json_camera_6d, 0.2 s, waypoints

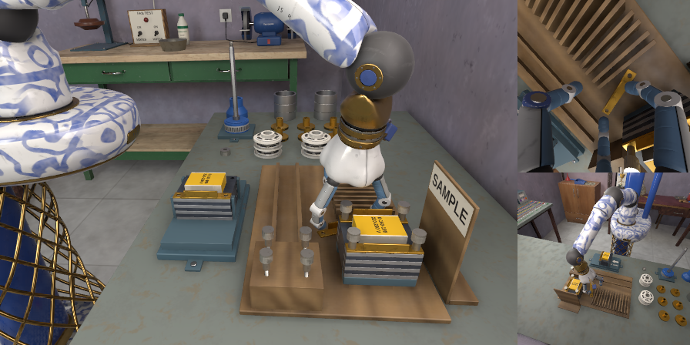R 133 59 560, -2 72 69, 22 68 -70, 71, tips 0 -44 147, 38 22 147, -38 22 146. Base. Camera 355, -3 -88 -47
{"arm": {"position": [0.133, 0.059, 0.560], "rotation": [0.976, -0.134, 0.172, 0.217, 0.678, -0.702], "gripper": 0.071, "thumb": [0.000, -0.044, 0.147], "index": [0.038, 0.022, 0.147], "middle": [-0.038, 0.022, 0.146]}, "base": [0.000, 0.000, 0.000]}

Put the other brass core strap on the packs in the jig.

{"arm": {"position": [0.134, 0.051, 0.570], "rotation": [0.961, -0.157, 0.225, 0.275, 0.570, -0.774], "gripper": 0.072, "thumb": [0.000, -0.044, 0.147], "index": [0.038, 0.022, 0.146], "middle": [-0.038, 0.021, 0.147]}, "base": [0.000, 0.000, 0.000]}
